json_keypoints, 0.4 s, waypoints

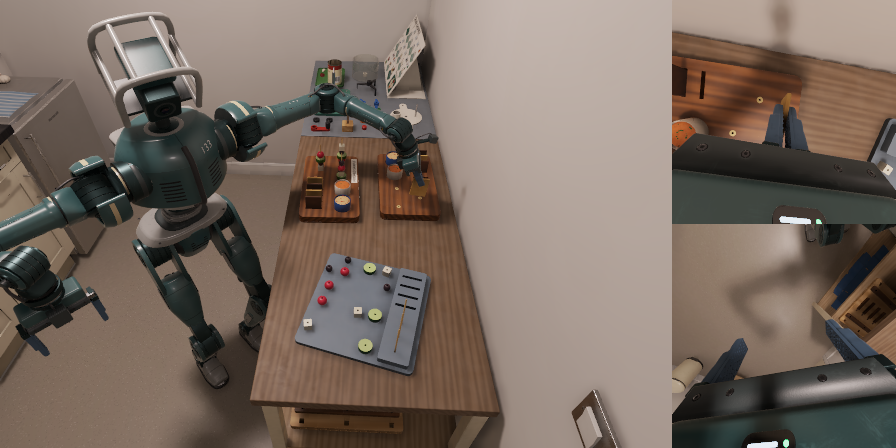R 333 -417 233, 0 0 -100, 0 100 0, 110. L 456 619 140, 33 28 -90, 64 -77 0, 5. Base. Camera 1053 -351 1011, -52 50 -70, 69 72 0
{"right": {"points": [333.3, -416.9, 352.9, 333.3, -481.8, 232.8, 333.3, -351.8, 232.9]}, "left": {"points": [415.7, 585.7, 247.9, 463.8, 609.0, 139.7, 447.6, 628.6, 139.7]}, "base": [0.0, 0.0, 0.000]}

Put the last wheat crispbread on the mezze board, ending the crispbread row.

{"left": {"points": [340.8, 697.0, 226.2, 384.8, 720.6, 116.3, 366.6, 739.9, 116.3]}}
